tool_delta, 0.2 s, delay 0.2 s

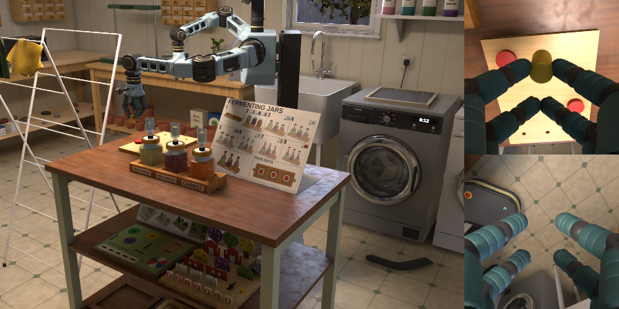R -285 448 2494, 0 100 0, -32 0 95, 22, tips 19 -19 131, 19 19 131, -19 19 131, -19 -19 131. L -403 497 1870, -2 100 0, -78 -1 63, 14, tips 19 15 131, 19 -16 130, -19 -8 127, -19 6 127. Base. Camera 678, 0 34 94, 100 -1 0

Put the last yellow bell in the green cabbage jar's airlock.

R500500500500500500501t500499500i500500500m500500500r500500500 L527406441501499500487t500494498i500512495m500502499r500499499
